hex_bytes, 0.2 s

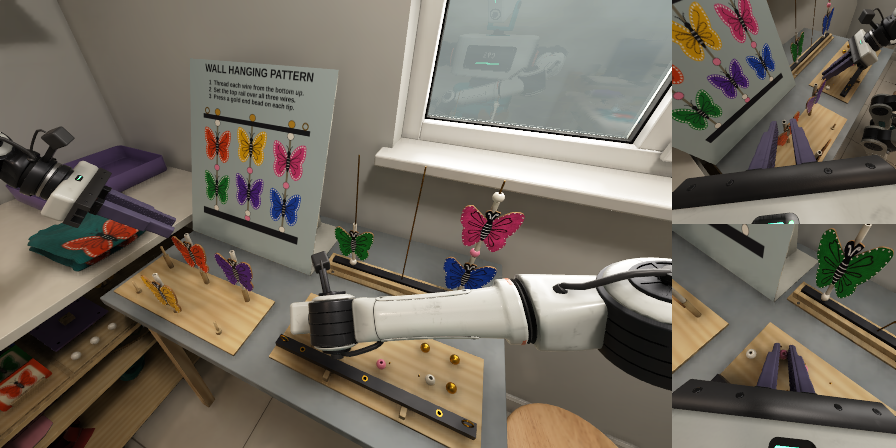R -18 507 360, -6 79 62, 100 0 9, 15. L -345 341 444, 66 71 24, 34 0 -94, 23. Base. Camera 1253, 0 60 80, 100 0 0

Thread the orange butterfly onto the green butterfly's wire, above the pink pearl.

8208007D8800800800FF0800800800800800800D21800800800
